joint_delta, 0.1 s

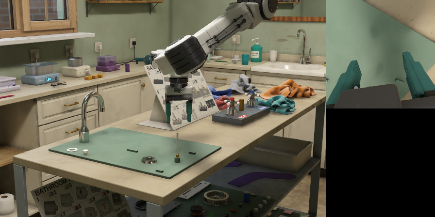R joints -66 69 114 127 -59 -85 0, 599 -17 108, 0 -1 -100, -92 -39 0, 66. Torso joints 585. Base. Camera 190 1589 529, 27 -94 -23, -96 -28 0

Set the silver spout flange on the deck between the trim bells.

R428531514465481547548500
